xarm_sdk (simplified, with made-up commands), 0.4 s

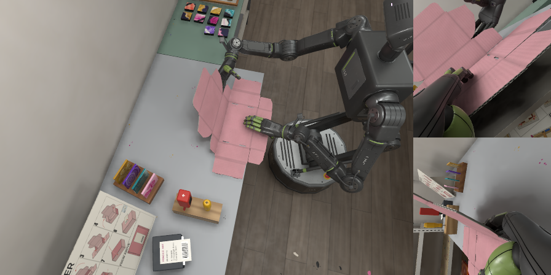R 613 -40 969, -28 95 12, 78 30 -55, 96, tips 15 -12 123, 21 105 124, 3 107 125, -13 108 121, -28 104 102. L 463 109 807, 44 -20 -87, -79 38 -48, 96, tips 15 36 106, 21 -131 106, 4 -132 107, -13 -130 105, -31 -125 83. Base. Camera 708 727 2025, 1 -43 -90, -100 1 -1
right.set_servo_cartesian([613.4, -40.5, 968.9, -78.0, -55.6, 6.3])
right.set_gripper_position(850)
right.move_thumb(14.9, -11.9, 123.1)
right.move_index(21.3, 104.8, 124.2)
right.move_middle(3.5, 106.9, 125.0)
right.move_ring(-13.1, 107.6, 121.5)
right.move_little(-27.7, 104.3, 102.2)
left.set_servo_cartesian([462.7, 109.4, 806.8, -151.0, 0.5, -115.2])
left.set_gripper_position(850)
left.move_thumb(15.4, 36.4, 106.0)
left.move_index(21.0, -131.0, 106.0)
left.move_middle(3.8, -132.2, 106.9)
left.move_ring(-12.8, -130.3, 105.0)
left.move_little(-30.8, -125.1, 83.0)
base.move(0.0, 0.0, 0.0)

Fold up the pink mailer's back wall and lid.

right.set_servo_cartesian([579.2, -33.0, 953.8, -100.7, -66.9, 34.6])
right.move_thumb(15.0, -11.3, 123.7)
right.move_index(20.9, 105.2, 124.0)
right.move_middle(4.6, 102.3, 125.9)
right.move_ring(-12.5, 103.7, 122.1)
right.move_little(-27.7, 103.7, 102.9)
left.set_servo_cartesian([461.5, 110.9, 796.4, -153.4, 0.2, -115.0])
left.move_index(21.0, -121.0, 112.0)
left.move_middle(3.8, -119.2, 112.9)
left.move_ring(-13.1, -128.8, 106.1)
base.move(-0.1, 0.0, 0.0)
